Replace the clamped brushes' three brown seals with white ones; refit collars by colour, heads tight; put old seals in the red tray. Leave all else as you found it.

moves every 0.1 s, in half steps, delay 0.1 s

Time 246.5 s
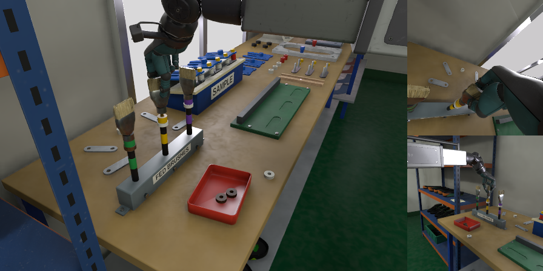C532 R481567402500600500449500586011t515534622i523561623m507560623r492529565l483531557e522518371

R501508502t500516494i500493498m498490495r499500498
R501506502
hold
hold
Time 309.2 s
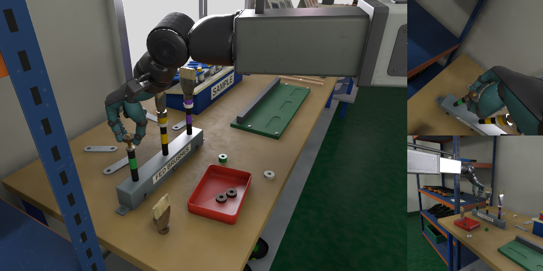C532 R467581376500600500413500549021t515531622i524566623m507567623r491531578l481532570e517529360

Rt501510497i499496499m499492498r500499498l501500499
Rt502520492i498490498m499488496r500499496l502499496
Rt503526488i498487496m499485494
Rt503524489r500499496l502499496
R501498502t502524489i499487496m500485494r500499496l502500496
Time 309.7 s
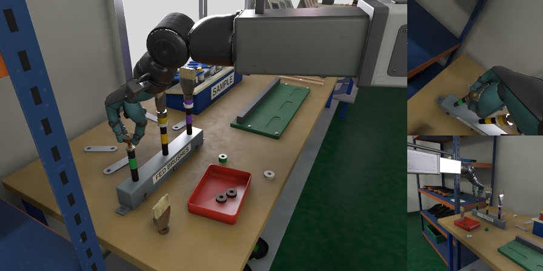C532 R467581376500600500413500549016t516534621i523564622m506565623r492530574l483531566e517529360

Rr500499496l501500496
Rr500499496l501499496
Rr500499496l500499496
Rr500499496
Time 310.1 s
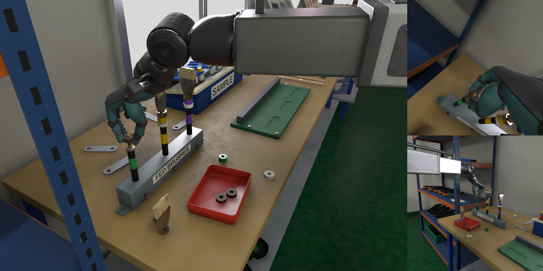C532 R467581376500600500413500549016t516534621i525564622m507566623r492529569l483530560e518529360

Ri497488497r500499496l500500498
Rr500500496l501501498
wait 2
R501490502t502523490r500500497
R501484502
